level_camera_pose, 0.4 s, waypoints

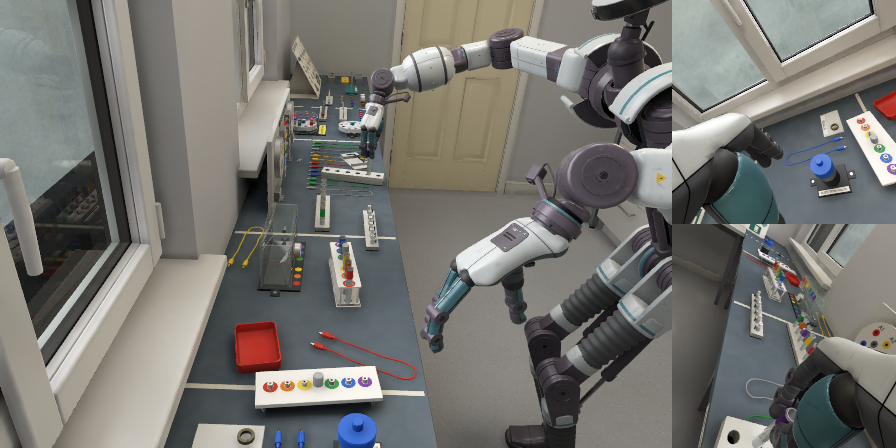R 149 661 1765, -2 100 -3, -44 -4 -90, 5, tips 22 44 153, 34 69 155, 9 70 155. L 218 469 585, 0 100 0, 94 0 34, 119, tips 22 14 152, 30 -130 154, 6 -130 154. Base. Camera 777, 2 48 88, 100 -4 0
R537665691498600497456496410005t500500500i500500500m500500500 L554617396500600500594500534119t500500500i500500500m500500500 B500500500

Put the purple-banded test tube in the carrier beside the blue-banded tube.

R535650678498600497443496418000t500510498i499496499m500494498 L555617396
